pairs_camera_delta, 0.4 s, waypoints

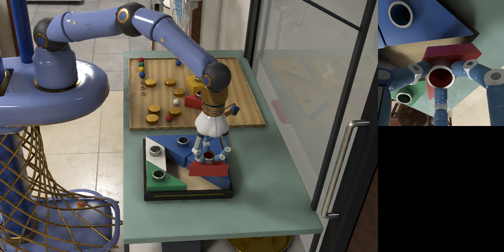R 56 82 1315, -5 81 58, 22 57 -79, 31, tips 0 -24 146, 20 12 146, -20 12 146. Base. Camera 1796, 5 -82 -58

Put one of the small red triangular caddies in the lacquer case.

position x=+2 y=+2 z=-3 rotation rx=-0.1 ry=+0.0 rz=-0.1 grip=-15 thumb thumb_x=+0 thumb_y=+17 thumb_z=-7 index index_x=-22 index_y=-14 index_z=-13 middle middle_x=+22 middle_y=-12 middle_z=-12
